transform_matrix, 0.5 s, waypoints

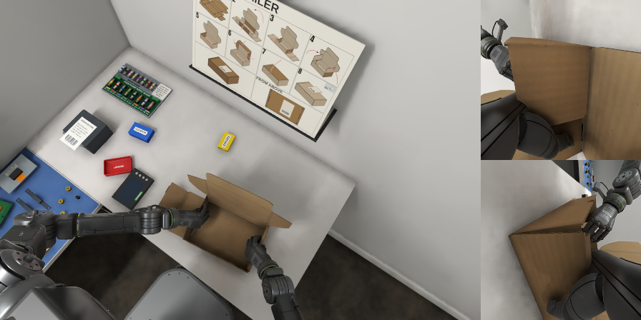R 461 -94 36, 62 12 -77, -20 98 0, 10, tips 12 27 104, 18 50 105, 4 51 105, -10 49 103, -23 47 92. L 435 131 32, 75 13 -65, -12 99 6, 0, tips 14 -33 104, 17 -43 105, 5 -43 104, -10 -41 102, -23 -40 91. Base. Camera 325 -120 1112, 29 23 -93, 61 -79 0
right matrix: -0.755 -0.200 0.625 0.461 -0.157 0.980 0.124 -0.094 -0.637 -0.004 -0.771 0.036; gripper: 0.010; thumb: 0.012 0.027 0.104; index: 0.018 0.050 0.105; middle: 0.004 0.051 0.105; ring: -0.010 0.049 0.103; little: -0.023 0.047 0.092
left matrix: -0.651 -0.119 0.750 0.435 -0.032 0.991 0.129 0.131 -0.759 0.059 -0.649 0.032; gripper: 0.000; thumb: 0.014 -0.033 0.104; index: 0.017 -0.043 0.105; middle: 0.005 -0.043 0.104; ring: -0.010 -0.041 0.102; little: -0.023 -0.040 0.091
base: 0.000 0.000 0.000

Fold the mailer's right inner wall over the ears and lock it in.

right matrix: -0.755 -0.200 0.624 0.462 -0.156 0.980 0.124 -0.094 -0.636 -0.004 -0.771 0.035; gripper: 0.011; thumb: 0.013 0.027 0.104; index: 0.018 0.050 0.104; middle: 0.004 0.052 0.105; ring: -0.010 0.048 0.103
left matrix: -0.608 -0.123 0.784 0.435 -0.022 0.990 0.138 0.134 -0.794 0.067 -0.605 0.022; thumb: 0.017 -0.065 0.085; index: 0.015 -0.024 0.095; middle: 0.004 -0.036 0.101; ring: -0.009 -0.038 0.100; little: -0.022 -0.039 0.091
